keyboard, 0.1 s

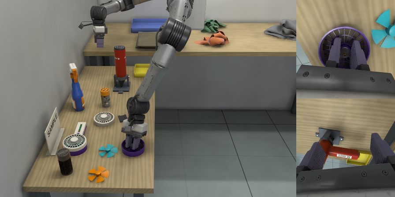R -294 587 1623, -7 99 -10, -28 8 96, 94. L -75 796 948, -16 93 -33, -90 0 44, 22. Base. Camera 830, 0 51 86, 100 1 0

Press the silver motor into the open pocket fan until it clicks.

L> f2 x22
